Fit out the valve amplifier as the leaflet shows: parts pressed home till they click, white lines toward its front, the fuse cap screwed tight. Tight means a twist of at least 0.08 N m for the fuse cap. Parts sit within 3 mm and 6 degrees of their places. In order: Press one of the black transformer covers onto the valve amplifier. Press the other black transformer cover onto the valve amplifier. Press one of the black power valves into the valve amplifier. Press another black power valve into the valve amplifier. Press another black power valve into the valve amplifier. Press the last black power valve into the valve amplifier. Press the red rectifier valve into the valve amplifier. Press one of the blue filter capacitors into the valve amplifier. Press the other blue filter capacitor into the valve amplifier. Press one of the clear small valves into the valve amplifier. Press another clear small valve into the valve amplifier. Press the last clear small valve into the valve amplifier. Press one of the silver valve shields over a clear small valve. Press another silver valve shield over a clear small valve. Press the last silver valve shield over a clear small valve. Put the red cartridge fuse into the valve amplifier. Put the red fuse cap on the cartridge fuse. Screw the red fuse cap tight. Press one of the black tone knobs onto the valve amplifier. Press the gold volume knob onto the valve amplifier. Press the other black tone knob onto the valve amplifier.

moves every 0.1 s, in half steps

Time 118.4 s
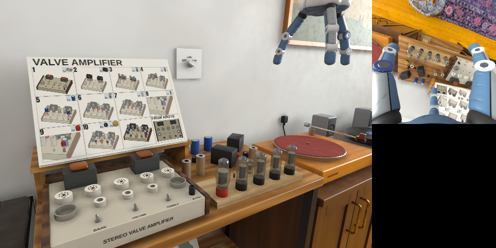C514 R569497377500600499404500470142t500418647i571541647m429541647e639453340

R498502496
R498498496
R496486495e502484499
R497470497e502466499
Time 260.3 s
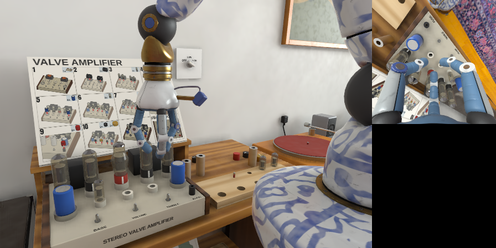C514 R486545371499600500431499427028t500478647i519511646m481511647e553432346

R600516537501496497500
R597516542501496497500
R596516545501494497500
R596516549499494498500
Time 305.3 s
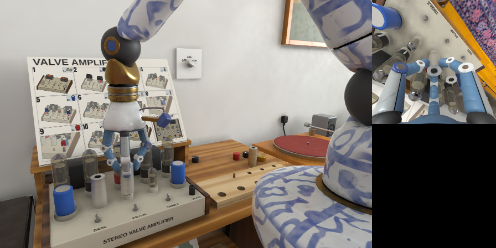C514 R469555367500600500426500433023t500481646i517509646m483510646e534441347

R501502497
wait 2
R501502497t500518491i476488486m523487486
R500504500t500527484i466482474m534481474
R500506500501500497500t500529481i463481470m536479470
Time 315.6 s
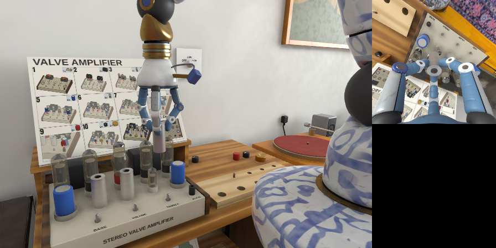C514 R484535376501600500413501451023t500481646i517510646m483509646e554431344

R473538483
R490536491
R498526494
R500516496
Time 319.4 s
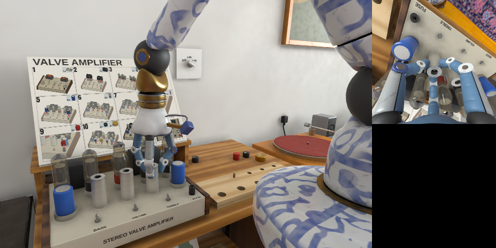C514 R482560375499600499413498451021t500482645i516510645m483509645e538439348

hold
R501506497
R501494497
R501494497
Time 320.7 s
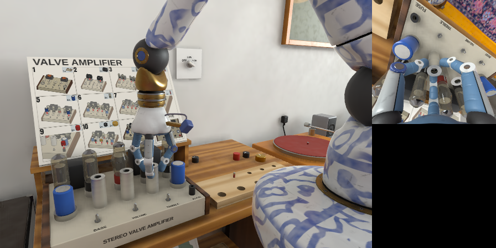C514 R482559375499600499413499451028t500479645i519511646m480510645e539439348

R501488497t500499500
R503474497t500499502i500500501m500501501
R503456497t500501502i498499501m504499502
R503446497t500502501
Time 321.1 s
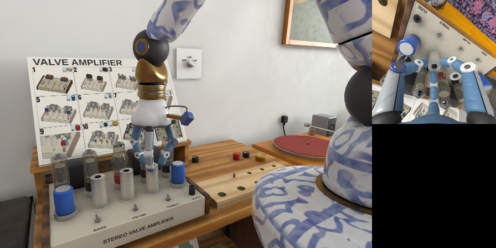C514 R482555375499600499413499451030t500478646i520511646m480511646e542436347

R514454498500502500500t500504500i497498500
R530472500500506500500t500505500i496498500m504498500
R552494506499516498500i496498500
R574514511499528498500t500511495i486492493m516491492
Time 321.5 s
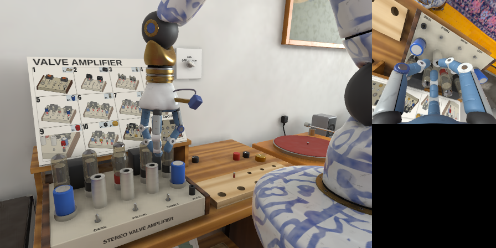C514 R486547376498600499411498454021t500482646i516509646m484509647e550433346

R589526515499540498500t500501500i499499500m501499499
R594530517499550498500i501500501
R593532526502556499500
R590532534501556497500m497502502e487508521
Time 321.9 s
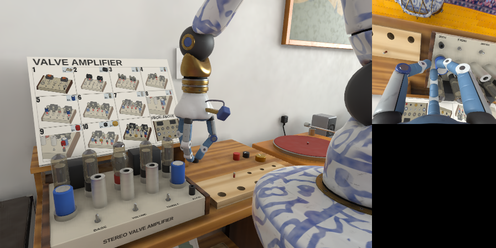C514 R508553381498600499400498491014t500485646i513507646m487507646e558430346

R586532545501556497500e475512530
R579532554501556497500e467516542
R574532563501556497500e461522551
R567530568501554497500e455528560
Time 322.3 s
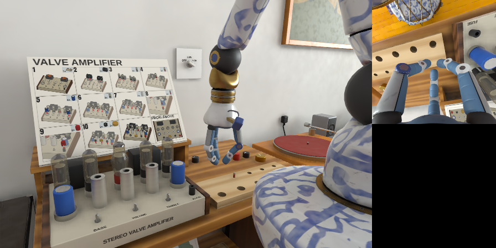C514 R525560393499600499406500533016t500484646i513507646m486508647e557431351

R561530568502548499500e455530564
R552530563502540499500
R540532549502526499500
R528536532502514499500
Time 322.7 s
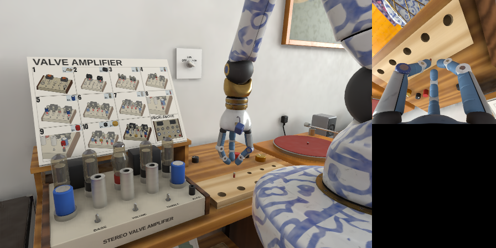C514 R536567407500600499420500560016t500484646i513507646m486508647e553435361

R517530515
R506522504
R501512497
R501506497
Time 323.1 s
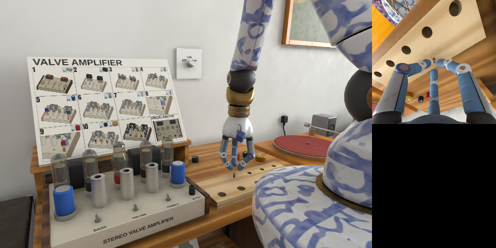C514 R538572410500600500421500561016t500484646i513507646m486508647e551438366

hold
hold
hold
hold
R502510499
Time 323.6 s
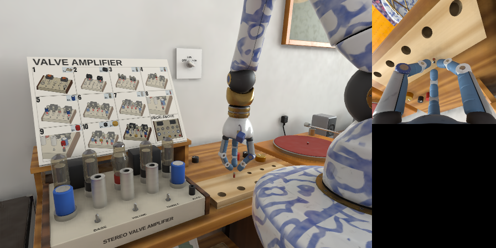C514 R538573410500600500421500561016t500484646i513507646m486508647e551438366

R500518500
R500518500
R501514497
R503512497
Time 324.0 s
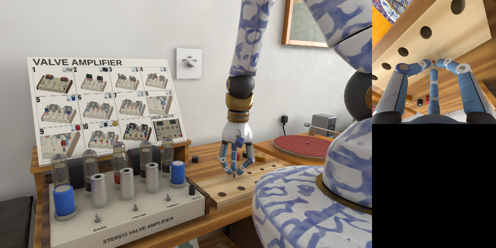C514 R538576410500600500421500561016t500484646i513507646m486508647e549440369

R501512497t500503500i498499500m503499500
R501510497t500505500i496498500m504497500
Rm504497500
R501502497t500505500i496498500m505497500
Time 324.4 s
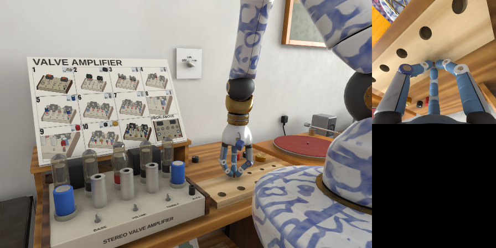C514 R538578410500600500421500561007t500489646i510506646m490506647e549441370

R501502497t500505500i496498500m505497500
Rt500505500i496498500m505497500
Rt500502499i497499499m503498498
Rt500505496i492495495m508495494
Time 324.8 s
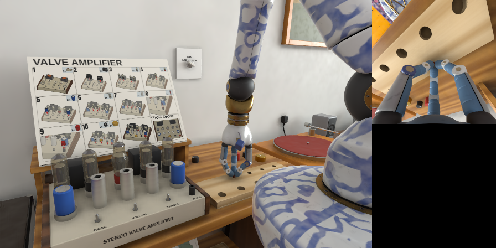C514 R538578410500600500421500561003t500491647i509505647m492504648e549441370

Rt500509494i487492491m513493490
Rt500510494i487492491m514492491
R502492499m513493492
R501480497
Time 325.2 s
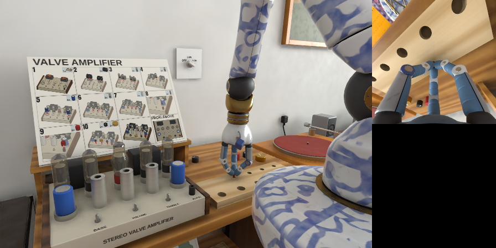C514 R538576410500600500421500561001t500491646i508504646m493503646e549440370

R503464497m513494492
R500452496
R489452485
R477456471
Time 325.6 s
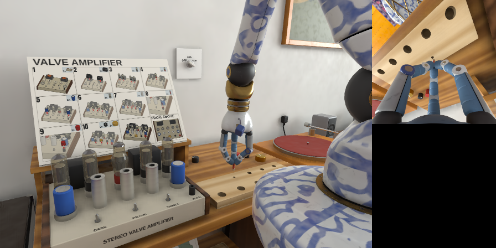C514 R536566408500600500421500561001t500492646i508504646m493504646e553435362

R460462450
R446468432
R438472424
R436472423
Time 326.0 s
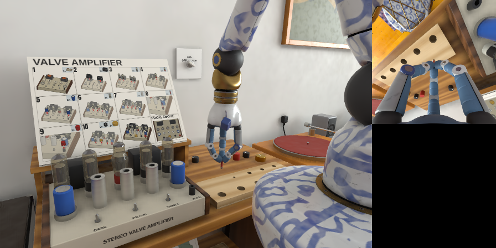C514 R524559394500600500421500561001t500492646i508504646m493504646e556431350

R436472423
R437472422
R442476427
R446482433
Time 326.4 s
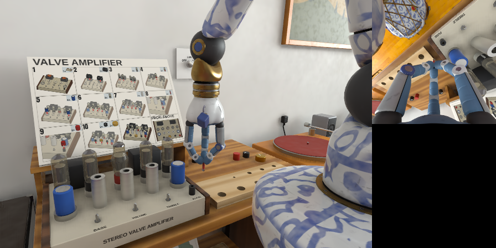C514 R511554378500600501421500561001t500492646i508504646m493504646e558430342

R458496446
R471512462
R487520479
R496518491
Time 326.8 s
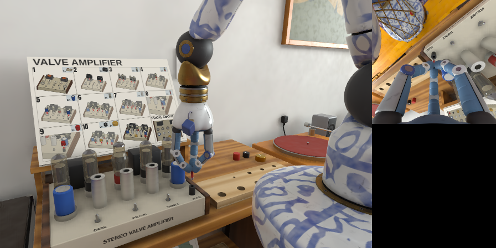C514 R505556371501600500421500561001t500492646i508504646m493504646e554431340

R502514495
R503510497
Re469514509
R501502497
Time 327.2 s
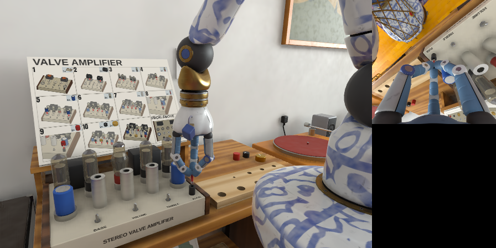C514 R505558371500600500421500561001t500492646i508504646m493504646e552431340

hold
hold
hold
R502500495
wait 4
R502502495501500502500
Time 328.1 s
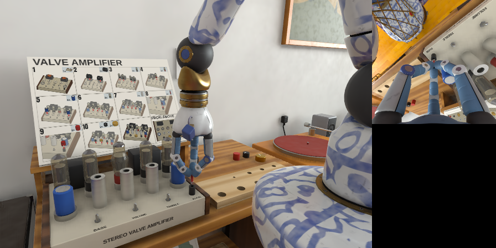C514 R505558371500600500421500561001t500492646i508504646m493504646e552432340

R504504494502500504500
R502504495
R500504496
R501504497
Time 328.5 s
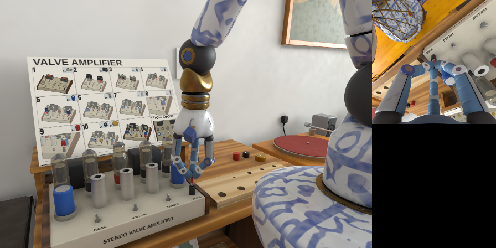C514 R505559371498600501421498561001t500492646i508504646m493504646e552432340

R504504498i488492491m512494493
R502506499
R502506499
R501506497
